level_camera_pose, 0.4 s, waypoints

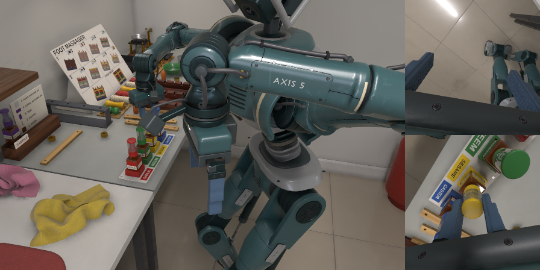R -182 627 1084, 0 100 0, -79 0 -61, 29. L 6 380 458, 0 100 0, -25 0 97, 110. Base. Camera 753, 0 53 85, 100 -1 0
R455657521500600500421500439029 L502595364500600500475500597110 B500500500

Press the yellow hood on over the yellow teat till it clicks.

R455661521500600500421500439019 L501595365500600500475500597110
